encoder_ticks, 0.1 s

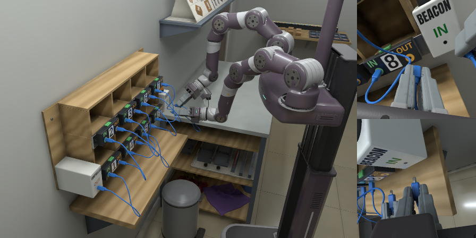R joints 25 52 39 88 -53 -50 57, 508 -248 157, 69 36 -63, -20 -74 -64, 12. L joints -53 87 26 53 45 -74 132, 516 -165 148, 98 -17 -11, -20 -77 -61, 12. Torso joints 947. Base. Camera 434 1262 902, 4 -87 -48, -100 -7 3
2333,2645,2487,3050,1443,1476,2694,12,1443,3033,2345,2648,2565,1211,3548,12,947,0,0,2048

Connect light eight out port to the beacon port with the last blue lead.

2311,2642,2492,3051,1468,1473,2690,0,1466,3029,2350,2650,2539,1214,3555,0,947,0,0,2048
